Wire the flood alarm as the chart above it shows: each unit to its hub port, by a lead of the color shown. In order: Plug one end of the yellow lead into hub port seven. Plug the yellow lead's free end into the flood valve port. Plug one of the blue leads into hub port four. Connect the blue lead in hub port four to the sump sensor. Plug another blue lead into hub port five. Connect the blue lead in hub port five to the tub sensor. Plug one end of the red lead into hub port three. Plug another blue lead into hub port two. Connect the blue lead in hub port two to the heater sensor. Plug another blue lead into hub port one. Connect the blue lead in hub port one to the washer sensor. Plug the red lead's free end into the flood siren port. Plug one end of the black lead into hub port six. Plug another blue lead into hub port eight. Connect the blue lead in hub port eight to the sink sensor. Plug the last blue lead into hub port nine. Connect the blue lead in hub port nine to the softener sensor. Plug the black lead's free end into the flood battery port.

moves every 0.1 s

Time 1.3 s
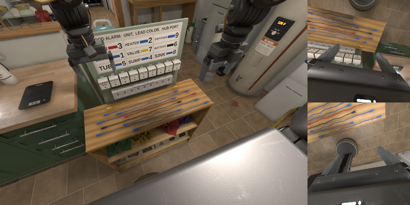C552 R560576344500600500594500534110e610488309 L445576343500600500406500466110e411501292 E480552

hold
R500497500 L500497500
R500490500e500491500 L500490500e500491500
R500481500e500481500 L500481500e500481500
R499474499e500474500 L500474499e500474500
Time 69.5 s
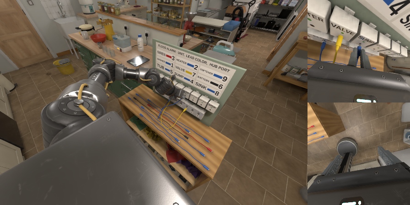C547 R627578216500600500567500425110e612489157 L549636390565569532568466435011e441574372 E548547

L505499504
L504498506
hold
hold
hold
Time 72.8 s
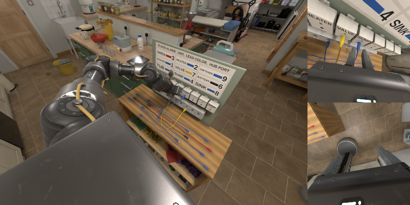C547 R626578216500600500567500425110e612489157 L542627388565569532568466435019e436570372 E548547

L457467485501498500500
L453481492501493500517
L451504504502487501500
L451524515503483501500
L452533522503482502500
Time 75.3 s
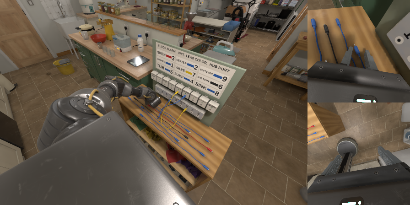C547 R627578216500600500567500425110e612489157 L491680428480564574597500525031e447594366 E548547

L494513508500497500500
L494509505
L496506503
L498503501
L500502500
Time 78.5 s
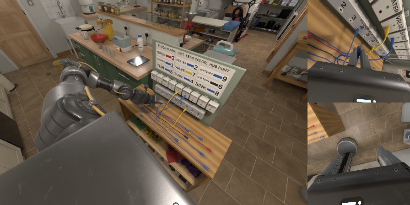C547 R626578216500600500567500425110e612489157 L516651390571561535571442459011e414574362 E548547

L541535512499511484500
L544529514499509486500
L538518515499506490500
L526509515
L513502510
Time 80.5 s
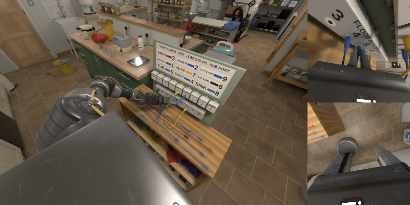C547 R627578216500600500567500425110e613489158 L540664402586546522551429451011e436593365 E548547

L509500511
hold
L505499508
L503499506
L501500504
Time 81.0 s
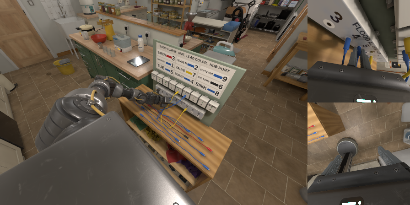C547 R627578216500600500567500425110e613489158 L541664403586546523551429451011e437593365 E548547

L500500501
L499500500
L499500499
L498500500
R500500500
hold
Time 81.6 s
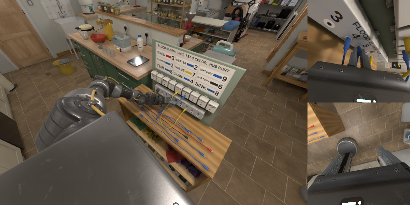C547 R627578216500600500567500425110e612489157 L540664402586545524551429451011e435593364 E548547

hold
L498500500500500500510
L497500500500500500508
hold
hold
L496497498
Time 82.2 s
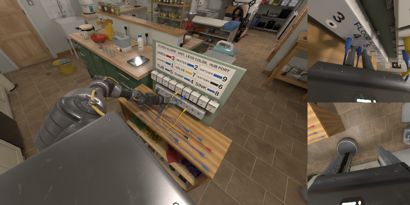C547 R627578216500600500567500425110e612489157 L539664402586545524551429451021e435593364 E548547

L490493496
L477487493
L463480489
L453475486
L448473485
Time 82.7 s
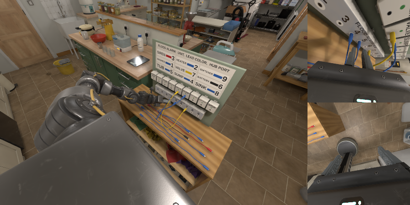C547 R627578216500600500567500425110e612489157 L526657398586546524551429451019e422584363 E548547

L451472479500503500488
L459472469501507501500
L473476457502512501500
L491482448502517502500
L508488444503520502500
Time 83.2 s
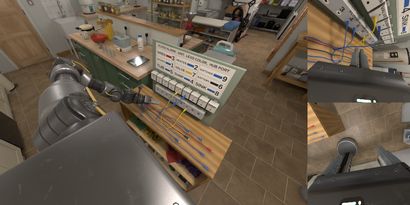C547 R627578216500600500567500425110e612489157 L509645382587547513546432443004e406567359 E548547

R500500500 L519492445504521503500
L527496449505521503500
L533499452506521503500
L537502455507521503500e526519512
L540504458508521502500e532521514
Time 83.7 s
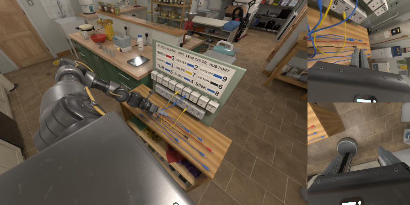C547 R627578216500600500567500425110e612489157 L522643357585551488526440424004e411571361 E548547

L542506463509520502500e539523515
L544509466510519502500
L544511474510518502500
L546512479511519501500
L545513488512518500500
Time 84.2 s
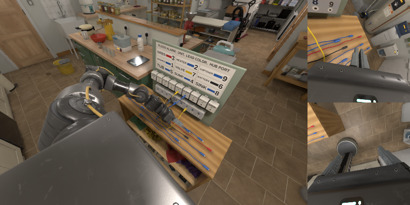C547 R626577216500600500567500425110e612489157 L543647342577557470500454411004e432582368 E548547

L547515494512518499500
L545518499512517498500
L541520502513516498500
L536524503513516497500
L530529503513516496500
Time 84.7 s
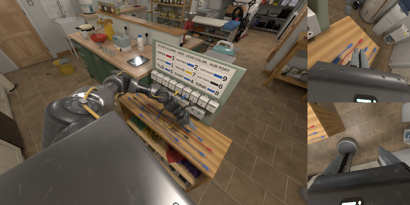C547 R626577216500600500567500425110e612489157 L564656340569562462471474408004e458589369 E548547

L523535502513516495500
L519539502514516494500
L514538502513514494520
L510532502510511495500
L506521501506508497500
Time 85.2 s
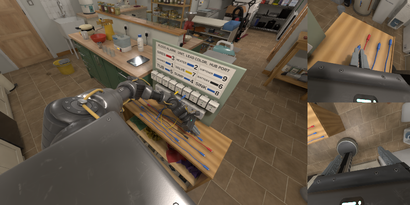C547 R626577216500600500567500425110e612489157 L573674341564564458447497415008e475596365 E548547

L503510500503504498500
hold
hold
hold
hold
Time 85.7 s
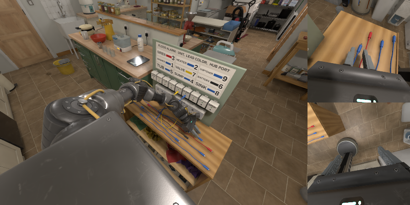C547 R626577216500600500567500425110e612489157 L574676341564564457444500417024e477597364 E548547

hold
L505506496
L510512492
L511514489
L509512492
L505510495
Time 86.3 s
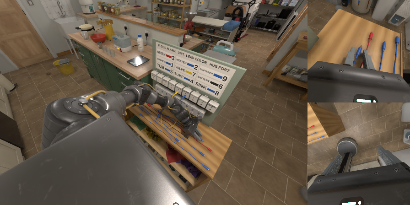C547 R626577216500600500567500425110e612489157 L578681338564564457444500417024e481600361 E548547

L503507496
hold
L500502499
hold
L500501499500500500476
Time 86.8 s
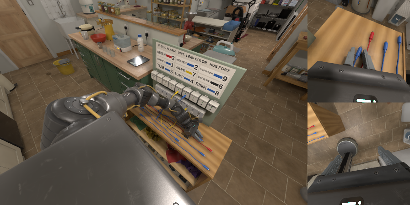C547 R627577216500600500567500425110e612489157 L579683337564564457444500417024e483601360 E548547

hold
hold
hold
hold
hold
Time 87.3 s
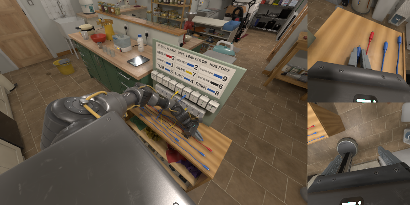C547 R627577216500600500567500425110e612489157 L579683337564564457444500417011e483601360 E548547

L499496500
L497488501500499500500
L494474501500496500500
L489460499500491500500
L483451499500487500500e461478519
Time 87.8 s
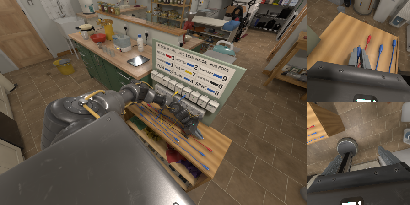C547 R626578216500600500567500425110e612489157 L576674337566564461449500414011e475597363 E548547

L478447504500485500500
L474449510500484500500
L471450515500484500500
L470452518499484500500
L468453520499484500500
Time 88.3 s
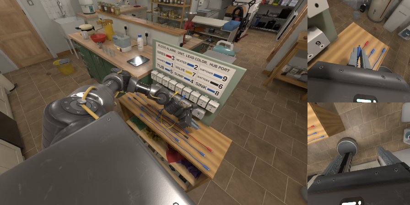C547 R626577216500600500567500425110e612489157 L563649342574565480474500403011e454585371 E548547

L466456522500483499500
L462459524500483499500
L458466526500483500500
L455473528500483500500
L453481531500483500500
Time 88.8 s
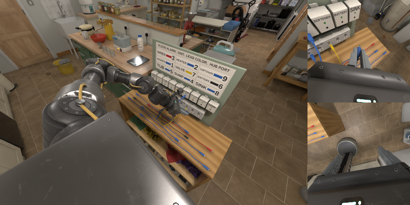C547 R627577216500600500567500425110e612489157 L544631355577564502503500400011e431572370 E548547

L451486534500482500500
L453490537500483500500
L454493542500483500500
L458496546500483500500
L461498550500482500500
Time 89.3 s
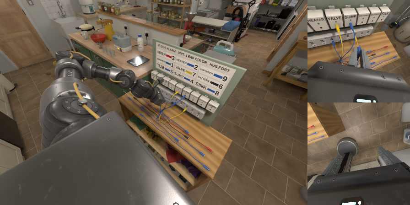C547 R627577216500600500567500425110e612489157 L522626374573564524532500405011e410561363 E548547

L465500553500482500500
L470502555500483501500
L477505558500482501500
L484509559500482500500
L495515555501483500500e518510511
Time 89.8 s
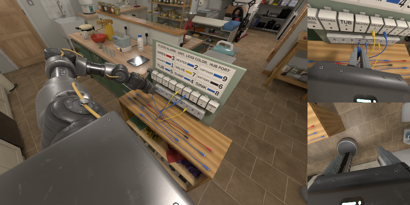C547 R627577216500600500567500425110e612489157 L508627401562564545559499419011e407559361 E548547

L508523548501484500500
L518522537501487500500
L519516525500492501500
L514506515
L507501506
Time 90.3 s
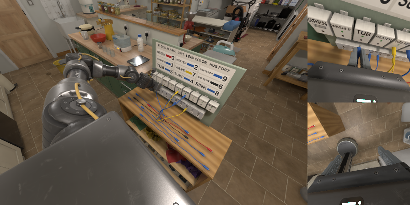C547 R626578216500600500567500425110e612489157 L514636418553565555572500431011e418566366 E548547

hold
hold
hold
hold
hold
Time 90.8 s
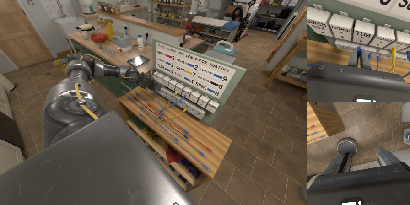C547 R626578216500600500567500425110e612489157 L514636419553564555572500431011e419566367 E548547

hold
L500499499
hold
hold
hold
L502500502
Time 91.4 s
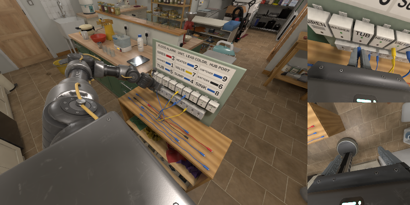C547 R626578216500600500567500425110e612489157 L514636419553564555572500431011e419566367 E548547

L505500504
L507500506
L507500507
L507499508
L508499508
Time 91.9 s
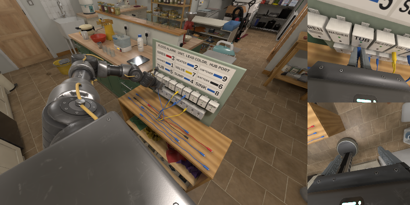C547 R626578216500600500567500425110e612489157 L517636422553565555572500431011e422567368 E548547

L508499508
L508499509
L509499510
L509499510
L508498509
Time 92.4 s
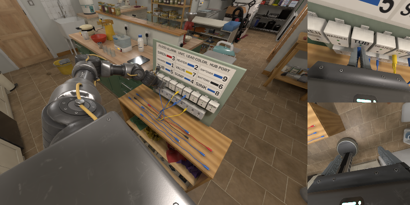C547 R627577216500600500567500425110e613489158 L520636424552566554572500431011e426568370 E548547

hold
L504498505
L502498502
L500498500
L499499499
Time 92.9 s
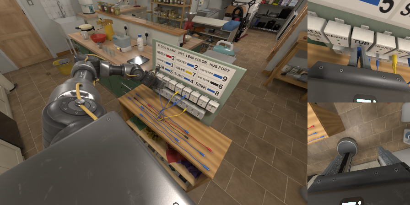C547 R626578216500600500567500425110e612489157 L519636423552565555572500431011e424568368 E548547

hold
L499499499
R500500500
L498498499
hold
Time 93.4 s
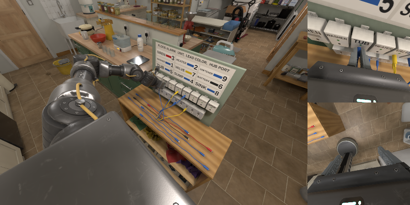C547 R626578216500600500567500425110e612489157 L518636423553565555572500431011e424568368 E548547

L498498499500500500510
L498498499500499500508
hold
L500500499
L498498497
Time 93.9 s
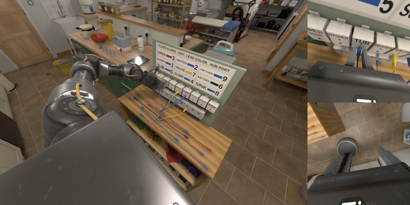C547 R627578216500600500567500425110e612489157 L518635423552565555573500431019e424568369 E548547

R500500500 L495492493500501500500
R500500499 L486482485
L478473476
L471466470
L469463468500499500500
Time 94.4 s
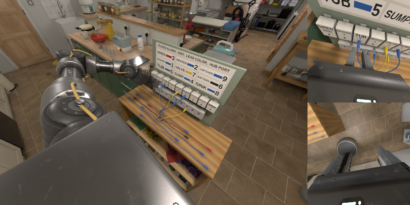C547 R627578216500600500567500425110e612489157 L509624413553564555572500431019e414561365 E548547

L472479473500495500488
L477508482500488500500
L483535491500483500500
L487548497500480500500
L489551500500479500500
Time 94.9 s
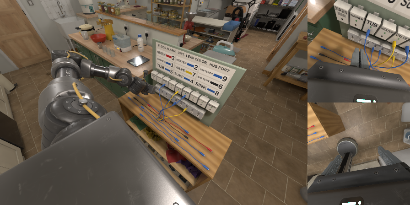C547 R627578216500600500567500425110e612489157 L499634406538564566587500450003e409561362 E548547

L489552500500479500500
L489550500500479500500e528528510
L489550499500479500500
L490549500500479500500
L489551500500479501500
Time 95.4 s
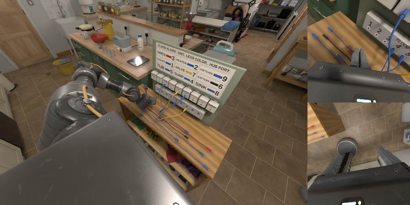C547 R627578216500600500567500425110e612489157 L494659407513564575599500484003e423576366 E548547

L490549506500479501500
L491546513500479500500
L493539518500482500500
L494530518500485500500
L496518513500491500532
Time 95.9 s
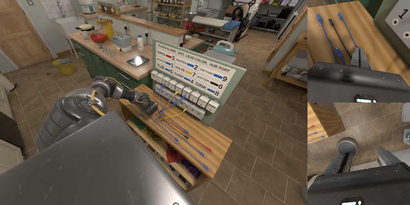C547 R627578216500600500567500425110e612489157 L490678413490564576599500514003e436593364 E548547

L498507506500495500500
hold
L500499500
hold
hold
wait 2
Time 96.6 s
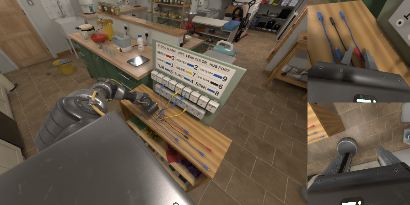C547 R627578216500600500567500425110e612489157 L490679414488564576599500516035e438596363 E548547

hold
L499501501
L499504502
L498507503
L499508502
L499505501
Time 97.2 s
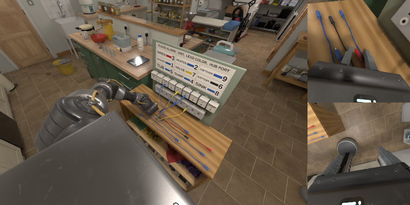C547 R627578216500600500567500425110e612489157 L489681415488564576599500516035e439596363 E548547

hold
L500501500
L500500500500500500480
hold
hold
hold
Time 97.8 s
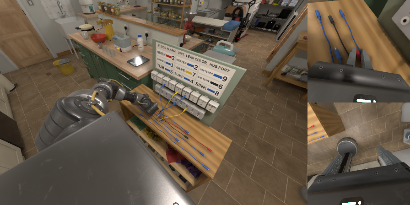C547 R627578216500600500567500425110e612489157 L489682415488564576599500516016e439596363 E548547

L499501499500500500497
L497501499500500500492
L495501499
L493502499500501500504
L492503500
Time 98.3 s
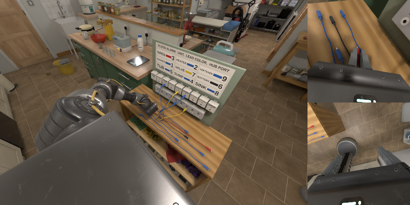C547 R626578216500600500567500425110e612489157 L488681415488564576599499516013e438595364 E548547

L493505500
L498505500
L500505499499500501497
L500504500499500501500
L499503500499500500508
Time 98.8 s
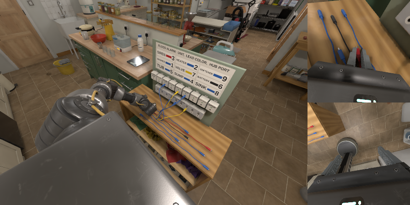C547 R627578216500600500567500425110e612489157 L487683415488564576599500516015e438596364 E548547

hold
L499503500500500500490
L499503500500500501493
L499503500499500501492
L499503500499500500494
